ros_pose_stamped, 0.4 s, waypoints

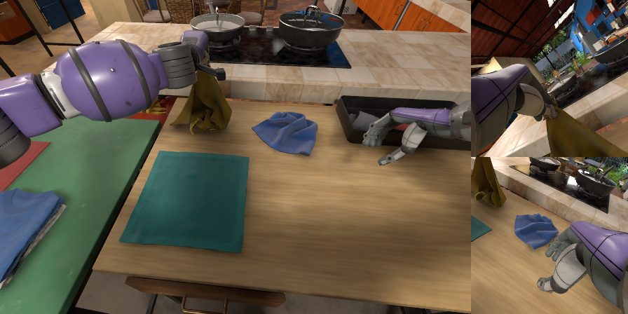R 480 -311 973, -3 30 -95, 99 11 0, 41, tips 15 19 124, 21 75 125, 4 75 125, -13 75 121. L 750 88 1044, 63 -2 -78, -78 4 -63, 0, tips 15 -40 126, 21 -54 127, 4 -51 127, -13 -47 122. Base. Head 0 49. Camera 166 0 1306, 66 0 -75, 0 -100 0
right_pose: {position: {x: 0.4796, y: -0.3113, z: 0.9726}, orientation: {x: -0.661, y: -0.735, z: -0.101, w: 0.112}}
right_gripper: {position: 0.0407}
right_thumb: {thumb_x: 0.0147, thumb_y: 0.0189, thumb_z: 0.1240}
right_index: {index_x: 0.0212, index_y: 0.0747, index_z: 0.1250}
right_middle: {middle_x: 0.0042, middle_y: 0.0746, middle_z: 0.1249}
right_ring: {ring_x: -0.0127, ring_y: 0.0749, ring_z: 0.1213}
left_pose: {position: {x: 0.7497, y: 0.0884, z: 1.0437}, orientation: {x: -0.650, y: 0.682, z: -0.239, w: 0.234}}
left_gripper: {position: 0.0000}
left_thumb: {thumb_x: 0.0150, thumb_y: -0.0404, thumb_z: 0.1261}
left_index: {index_x: 0.0210, index_y: -0.0537, index_z: 0.1266}
left_middle: {middle_x: 0.0041, middle_y: -0.0509, middle_z: 0.1270}
left_ring: {ring_x: -0.0127, ring_y: -0.0466, ring_z: 0.1219}
base: {forward: 0.0000, left: 0.0000, turn_left: 0.000}
head: {pan: 0.001, tilt: 0.850}

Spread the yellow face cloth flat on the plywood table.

right_pose: {position: {x: 0.4796, y: -0.3115, z: 0.9724}, orientation: {x: -0.661, y: -0.735, z: -0.101, w: 0.112}}
right_thumb: {thumb_x: 0.0147, thumb_y: 0.0187, thumb_z: 0.1243}
right_middle: {middle_x: 0.0046, middle_y: 0.0751, middle_z: 0.1248}
right_ring: {ring_x: -0.0128, ring_y: 0.0746, ring_z: 0.1215}
left_pose: {position: {x: 0.7381, y: 0.0940, z: 1.1008}, orientation: {x: -0.598, y: 0.743, z: -0.231, w: 0.193}}
left_thumb: {thumb_x: 0.0180, thumb_y: -0.0700, thumb_z: 0.1146}
left_index: {index_x: 0.0196, index_y: -0.0376, index_z: 0.1203}
left_middle: {middle_x: 0.0048, middle_y: -0.0409, middle_z: 0.1220}
base: {forward: 0.0000, left: -0.0002, turn_left: 0.000}
head: {pan: 0.002, tilt: 0.849}
